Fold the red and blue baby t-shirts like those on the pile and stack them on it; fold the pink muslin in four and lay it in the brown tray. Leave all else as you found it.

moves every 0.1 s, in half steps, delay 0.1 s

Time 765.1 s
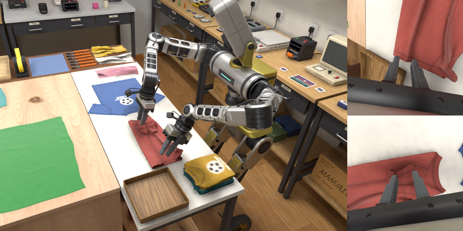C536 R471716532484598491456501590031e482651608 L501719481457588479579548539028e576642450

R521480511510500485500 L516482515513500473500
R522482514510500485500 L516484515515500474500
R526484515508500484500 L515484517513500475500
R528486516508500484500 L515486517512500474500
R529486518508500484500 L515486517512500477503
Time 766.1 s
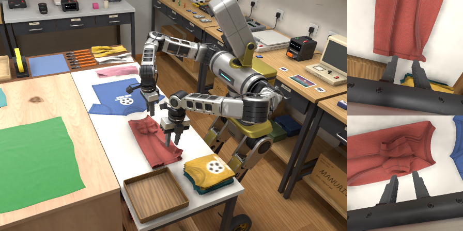C536 R482709539507600503455500590031e482649609 L508712487492600496589509544031e572640453

hold
hold
R503500499500508500500 L503500502
R504500500499514502500 L508500503
R505500503498518503500 L511500505499500502500
R505500503496522502500 L511500505e510490499
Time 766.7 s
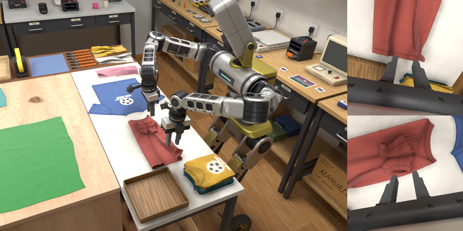C536 R483709539506600502464500593031e482649610 L509712488491600496589509544031e573639453

R505500503496524502500e502490516 L511500505499498502500
R506500502496526502500 L513500506498498503500
R508500503495528504500 L514500504
R506502502495528504503 L514502504499500502503
R506502502495530504500 L513502506499500502500
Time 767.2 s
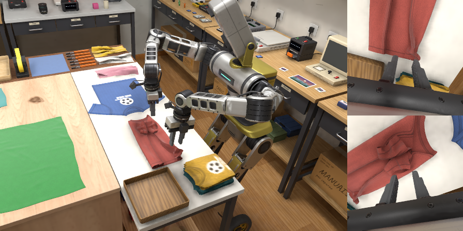C536 R485709540504600497485503599031e483647613 L512712489489599495589512545031e575638452

R506502502495532504500 L513502506498500503500
R505502503495532504500 L513502506
R503502502495534504500 L511504505500500504500
R504504500495534504500 L511504502
R504504500495534504500 L512504503498500503503
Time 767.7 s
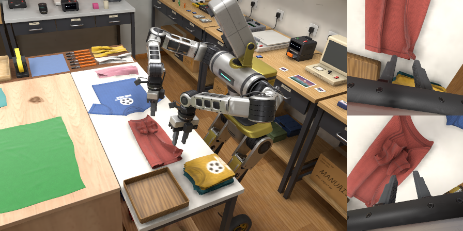C536 R486710540497600492519509598034e483646616 L516713491486599494588515545034e577637451

R503506502495536504500 L509504504
R502506501495536504500e503488502 L509506504498500503500
R501506498495536504500 L508506503498500503500
R504504498495536504503 L508506503498500503500
R503506499494536506500 L506506502
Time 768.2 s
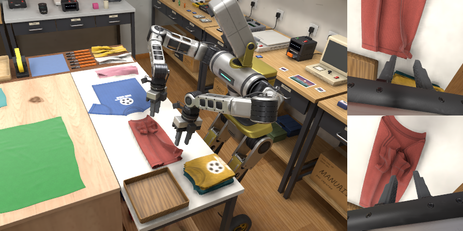C536 R487712540491599490547513587034e484644616 L518714491483598492588519544037e578637451

R502508501494536506500 L506506502498500503503
R500508500495534504500 L506508502
R501508498495534504500 L504508500498500503500
R501508498495534504500 L503508499
R500508500495532504500 L503508499498500503500
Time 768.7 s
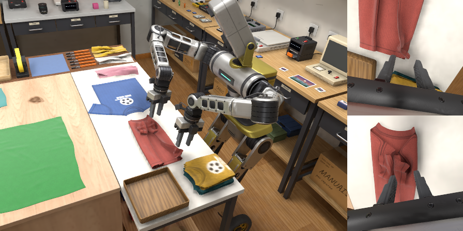C536 R487714540482598489574521564037e484644615 L520716492480598490587522544040e579638450

R500508500495528504500 L501510498
R500512500496524502500 L501510498501500503500
R499520497497516501500e500500488 L501516498501500503500
R495526497497510501500 L501524498
R493528496497508501500 L499528497499500502500
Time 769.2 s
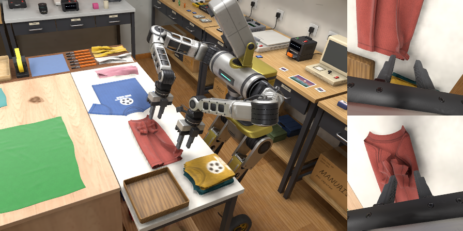C536 R487718539478597489584524548037e484644613 L520720491478597489587524544040e579640449

R493532496497506501500 L497530498
R495532497499506502500 L497528498
R495526497499506502500 L498524499499500502500
R498516499 L501514498
hold
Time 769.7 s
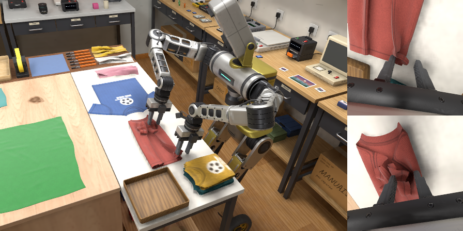C536 R485725539477597489587526543037e483647611 L520727491477597489586526543040e577643449

hold
hold
hold
R498500499500500500493 L496498500500500500492
R497500498500500500490 L493498500500500500484
R497500498500500500493 L493500503
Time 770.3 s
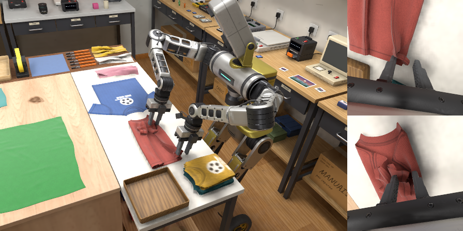C536 R485725539477597489587526543027e483648611 L519727491477597488586526544024e576643449

R497500498500500500490 L496500502500500500492
R497500498 L496500500
R498500499500500500492 L496500500500500500493e494494506
R498500499 L496500502
L497498501
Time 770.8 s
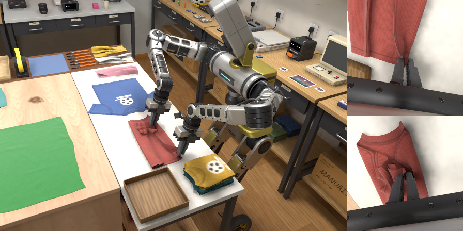C536 R484725538477597489587526543008e483648610 L518727491477597488586526544008e575643450

hold
L498500499
R499500502500500500495 L497500501500500500495
hold
R500500500
hold
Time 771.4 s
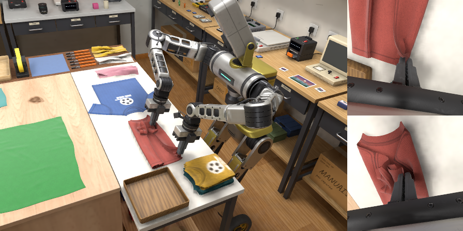C536 R484725538477597489587526543002e483648611 L517726491477597488586526544002e575642450

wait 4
R508480505501500498500 L503494499502500497500
R517460511502500494500 L504488500504500493500
R525450516503500492500 L507484500504500491500
R534454522503500492500 L510484499505502489500
R541468524504500491500 L510484499506500487500
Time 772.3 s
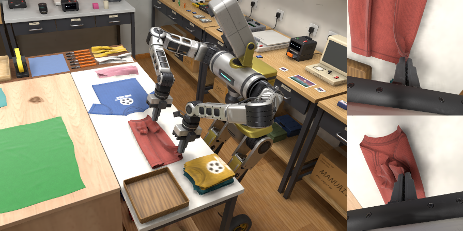C536 R487718540480598490587522543002e483645613 L518724491481598491587521544002e576641450

R545482526505500492500 L510486499507500485500
R547496528505500492500 L512490500508500484500
R549504527504500491500e503494509 L512492500508500484500
R548512526503500492500e502498504 L511492502507500485500
R538514522503500495500e500502500 L508494503505500489500
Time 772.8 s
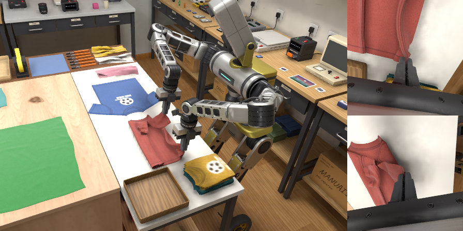C536 R501714548488599494589513544002e485642617 L521721491496600498589505544002e577641450

R522510514e499502502 L504498500504500493500
hold
R500500500501500498500 L503500499500500500500
L500500500
hold
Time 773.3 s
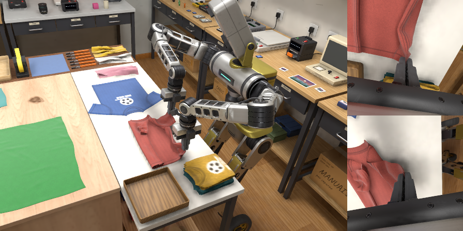C536 R505716550490599495589511544002e485642618 L522720491500600500590500544002e577642450

hold
R504502500 L502500501
R522506500502500494500 L506504502
R540512497505500489500 L509506501
R548514495506500487500 L511506502
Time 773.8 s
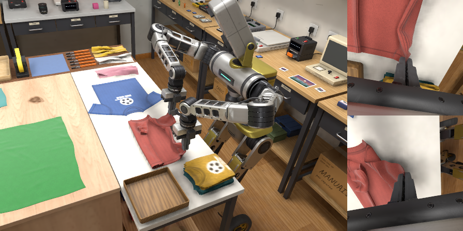C536 R507717550492600496589509544002e484643617 L523720491500600500590500544002e577642450

R545512496505500489500 L509506504
R527506498504498493500
R509502501502500497500 L502502501
hold
hold
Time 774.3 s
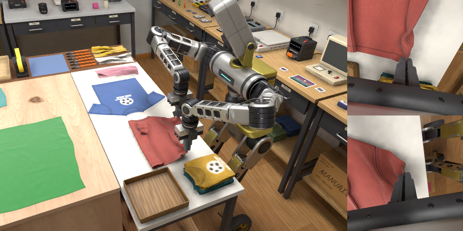C536 R516719550500600500590500544002e484644611 L525722492500600500590500544002e577642449

hold
R491498499501500498500 L498498499501500498500
R479494499503500495500 L498498496503500495500
R473490497504500493500 L498498496502500494500
R471486498503500492500 L497496498502500494500
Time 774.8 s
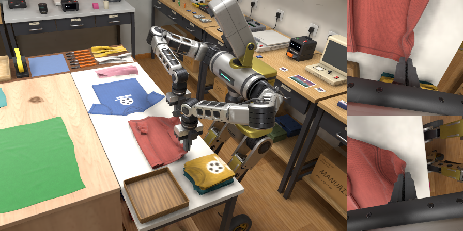C536 R514718550502600501590498544002e484645612 L524721492501600501590498544002e577642449

R467484496503500492500 L495494497504500493500
R466484494504500493500 L495496497505500492500
R465480492505500492500 L494496494504500491500
R465476492506500490500 L494496494504498491500
R464470489505500489500e501492491 L493494496506498487500e486498507
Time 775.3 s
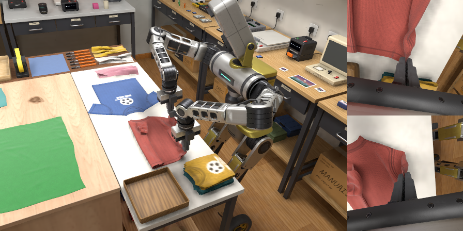C536 R504713548510599505589488544002e483646614 L523720490509599504589490544002e575643450

R465466487506498487500 L493494496507500485500
R464470486508500488500 L493496496507500485500
R465482485508500488500 L492500495507500485500
R466500483507500485500 L490502494509500482500
R468516484508500484500 L487506494510500480500
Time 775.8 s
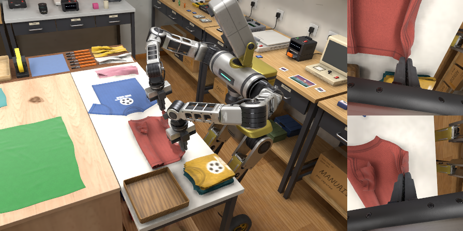C536 R495707545521597510587477543002e483645611 L521719489521597510587477544002e571644452

R468530484508500484500 L485512493510500480500
R468536484508500484500 L485516490510500480500
R469536485508500484500 L485516490509500482500
R471534486509500487500 L487514491508500484500
R474532485508500488500 L488512492507500485500
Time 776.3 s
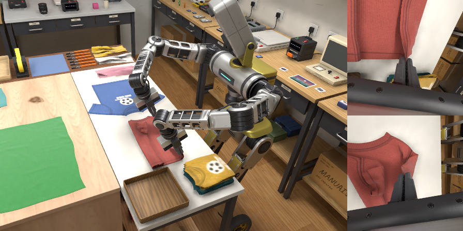C536 R486714540536592518582460541002e482654600 L517722487538590519581457541002e562651456

R475528487505500489500 L490512494507500485500
R477526488505500489500 L489512495506500487500
R479524489506500490500 L491512496505500489500
R483520489505500492500 L493510496505500492500
R485516490504500493500 L495508497505500492500
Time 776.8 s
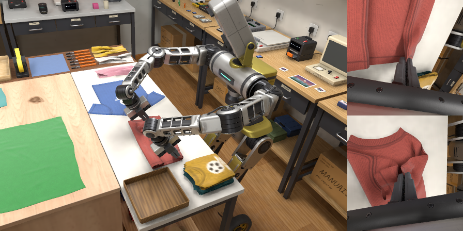C536 R479722537547585523576448538002e485663587 L514726485550583525574444537002e554658461

R492510495 L497504498
hold
hold
hold
hold
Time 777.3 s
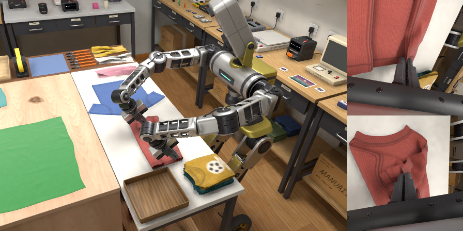C536 R478724536548584525575446537002e486665584 L514726485553581527572441536002e553660462

R492500497499500502500 L498500499501500498500
R487500494497500505500 L497502498
R485500490496500507500 L497504498500502496500
R483500489496500507500 L499502497500502496500
R483500489496500507500 L499502497
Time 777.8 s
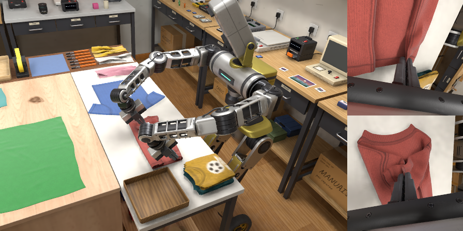C536 R475723534545586522577449538002e487665583 L513727484555580527571439536002e552661463

R487500491496500507500 L498502496501500498500
L498502499
hold
hold
hold
hold
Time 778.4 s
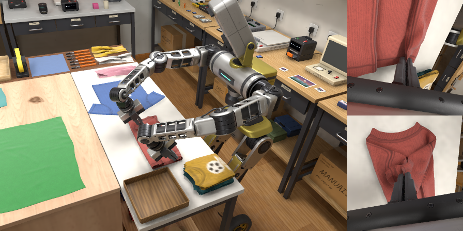C536 R473723533542588520579453540002e487664582 L513727484555579527571439535002e551661464

hold
R500500500500500500510 L500500500500500500510
R500500500500500500505 L500500500500500500505
hold
hold
R498500499500500500506 L500500500500500500506
